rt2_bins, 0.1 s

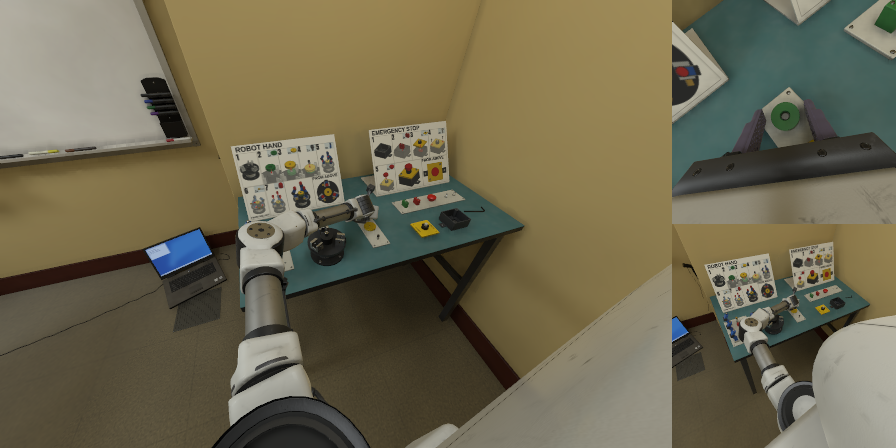R 858 -458 876, 59 -43 -68, -59 -81 -1, 54. Base. Head -26 41. Camera 246 -37 1453, 68 -33 -65, -44 -90 0

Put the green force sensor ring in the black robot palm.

0 129 128 127 128 128 128 129 128 128 128 128 128
